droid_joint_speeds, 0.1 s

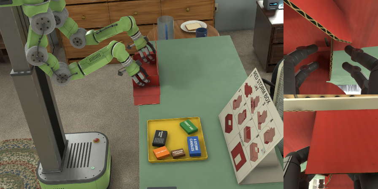R joints -18 -22 40 90 18 -93 -44, 524 -94 28, 54 0 -84, 0 100 0, 0, tips 18 -10 145, 18 6 143, -18 8 144, -18 -7 144. L joints -7 -10 34 89 33 -101 -62, 566 127 46, 49 -9 -87, 18 98 0, 48, tips 18 32 146, 18 -31 147, -18 -31 147, -18 31 147. Torso joints 735. Base. Camera 572 -1769 1172, -4 81 -59, 100 -1 -8

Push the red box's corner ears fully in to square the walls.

[0.00, 0.00, 0.00, 0.00, 0.00, 0.00, 0.00, 1.00, 0.000, 0.000, 0.000, 0.000, 0.000, 0.000, 0.000, 0.000, 0.000, 0.000, 0.000, 0.000, 0.00, 0.00, 0.00, 0.00, 0.00, 0.00, 0.00, 0.61, 0.000, 0.000, 0.000, 0.000, 0.000, 0.000, 0.000, 0.000, 0.000, 0.000, 0.000, 0.000, 0.000, 0.000, 0.000, 0.00]
